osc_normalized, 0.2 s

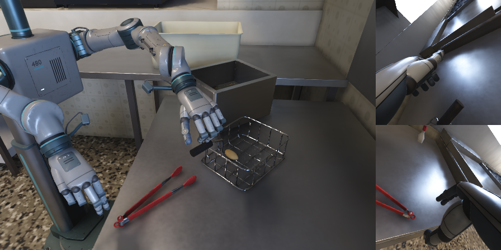R 548 -285 131, 6 4 -100, 93 -37 4, 69, tips 15 6 122, 23 89 123, 6 89 123, -9 31 78, -19 33 70. L 739 -89 220, 24 -10 -97, -77 59 -25, 0, tips 64 -95 80, 22 -65 103, 5 -67 109, -12 -63 104, -30 -57 90. Camera 925 -547 592, -36 76 -55, 91 42 -2

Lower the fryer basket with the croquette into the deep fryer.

[0.000, 0.000, 0.000, 0.000, 0.000, 0.000, -0.48, 0.000, 0.000, 0.000, 0.000, 0.000, 0.000, 0.000, 0.000, 0.000, 0.000, 0.000, 0.000, 0.000, 0.000, 0.000, -0.003, 0.006, -0.027, 0.000, 0.000, 0.000, 1.00, 0.000, 0.000, 0.000, 0.003, -0.046, 0.013, 0.000, -0.050, 0.015, -0.003, -0.043, 0.015, -0.003, -0.033, 0.009]
